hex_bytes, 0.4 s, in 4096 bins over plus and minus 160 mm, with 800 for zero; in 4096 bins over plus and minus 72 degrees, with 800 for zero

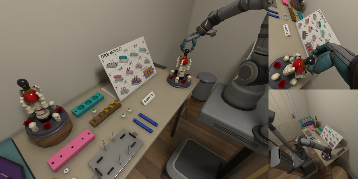R 338 359 823, 1 100 0, -99 1 12, 27, tips 13 19 104, 20 59 105, 5 59 105. Base. Camera 1400, 0 64 77, 100 0 0

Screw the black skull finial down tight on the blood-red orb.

8147FE7FF80680AC64D88800800800800800800800800800800800800
